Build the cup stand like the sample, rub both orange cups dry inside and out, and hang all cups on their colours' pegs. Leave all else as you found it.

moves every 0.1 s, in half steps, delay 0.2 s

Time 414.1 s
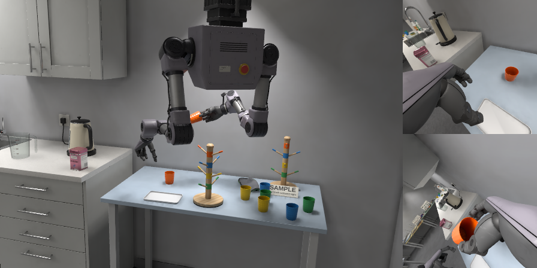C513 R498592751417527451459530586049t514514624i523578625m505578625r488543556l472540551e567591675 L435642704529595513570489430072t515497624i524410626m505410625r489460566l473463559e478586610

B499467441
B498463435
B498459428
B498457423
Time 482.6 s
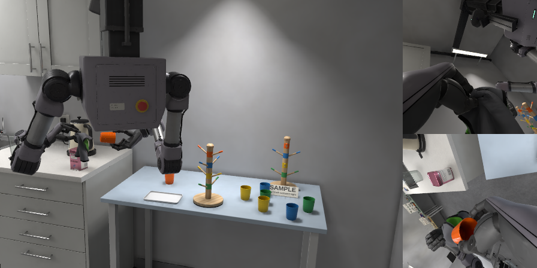C513 R389611683410479463474596511049t516514624i523578625m505579625r488543556l472540551e464623623 L349608670592514536488599494003t518469625i521449626m505454625r488457556l472460551e331614582

R500500500500500500500 L501520494502500496500
hold
L501500502
hold
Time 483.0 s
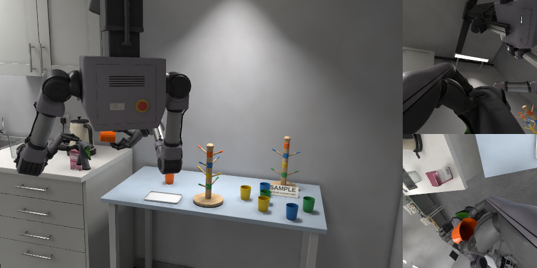C513 R389610683409479464474596509050t516514624i523578625m505579625r488543556l472540551e464623623 L350614668593508536493600497003t518469625i521448626m505454626r488457556l472460551e332615583

hold
hold
hold
hold
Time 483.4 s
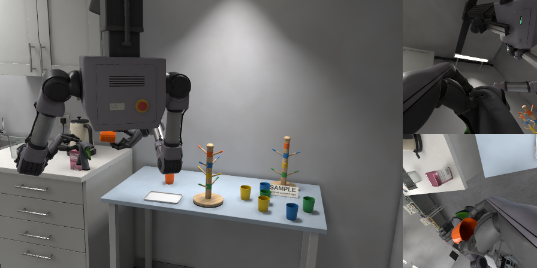C513 R389610683409479464474596509050t516514624i523578625m505579625r488543556l472540551e464623623 L350614668593508535493600497003t518469625i521448626m505454626r488457556l472460551e333615583

hold
L498498501
hold
hold
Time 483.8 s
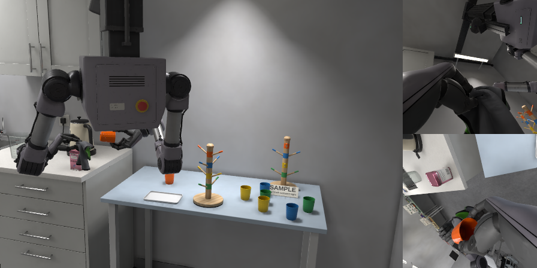C513 R389610683409479464474596509050t516514624i523578625m505579625r488543556l472540551e464623623 L350614668593508535493600497003t518469625i521448626m505454626r488457556l472460551e332615583

hold
hold
hold
L510494505503500493500
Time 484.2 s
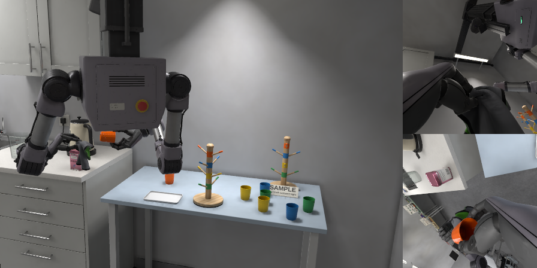C513 R389610683409479464474596509050t516514624i523578625m505579625r488543556l472540551e464623623 L350614669593508535492600497003t518469625i521448626m505454626r488457556l472460551e332615584

L521488510504502488500
L531482515506502484500
Rt501527495 L535480518506502484500
L538476518505502482500
L538476518505502485500
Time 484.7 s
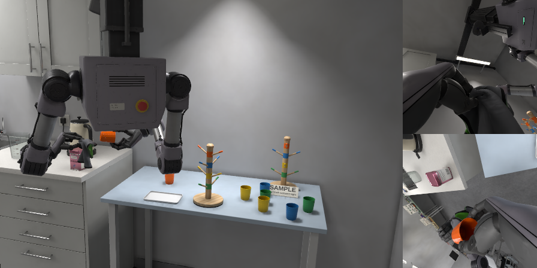C513 R389610683409479464474596509050t516514624i523578625m505579625r488543556l472540551e464623623 L355611671594499535501600501003t518468625i521448626m505453626r488457556l472460551e337616587

L534478516503502491500
L530478514
L524476511499500503500
L520474509498500511500
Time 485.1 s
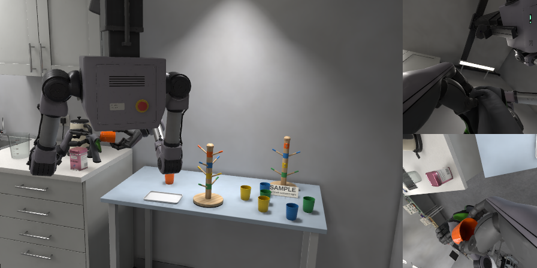C513 R389610683409479464474596509050t514514624i523578625m505579625r488543556l472540551e464623623 L362606674594490533510599503003t518468625i521448626m505453626r488457556l472460551e344618589

L518468505493500519500
L516464506490500525500
L518462505489500534500
L520462509487500539500
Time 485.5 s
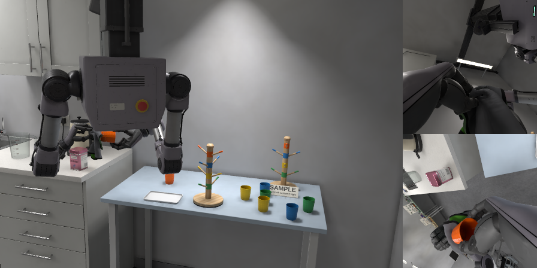C513 R389610683409479464474596509050t514514624i523578625m505579625r488543556l472540551e465623623 L367600676594500533500600500003t518469625i521448626m505453626r488457556l472460551e344618587

L524466508485500543500
L528470510485500543500
L530474509487500542500
L531480511487498542500
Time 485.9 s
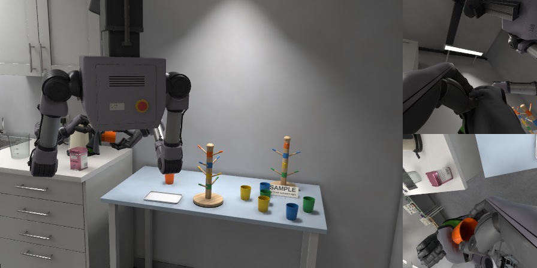C513 R389610683409479464474596509050t514514624i523578625m505579625r488543556l472540551e465623623 L372594678589534530468594489003t517469625i521449626m505454625r488457556l472460551e344618589

L531486511488498536500
L528490510489500531500
L525498510490500525500
Rt504527494i499488498 L524502508493500522500
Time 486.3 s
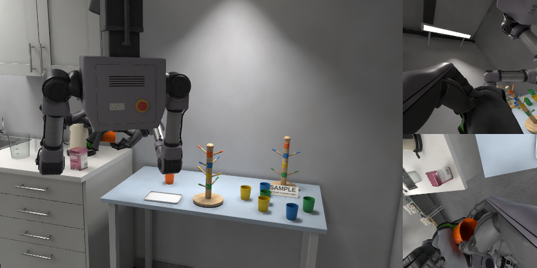C513 R389610683409479464474596509050t514514624i523578625m505579625r488543556l472540551e464623623 L377591680578556527447583481003t517470625i521450626m505455625r488457556l472460551e351617597

L518502505497500514500
L509500503498500508500
L504500502
hold
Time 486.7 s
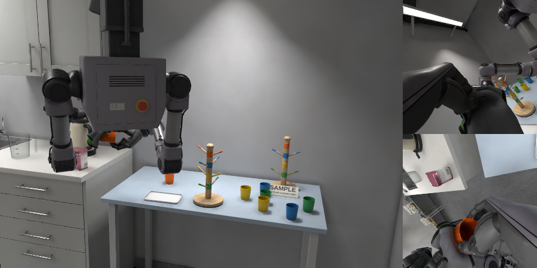C513 R389610683409479464474596509049t516514624i523578625m505579625r488543556l472540551e464623623 L381592681569568525436574478002t517470625i521450625m505455625r488457556l472460551e359616602

hold
hold
L500502500
L500504500
L500508500
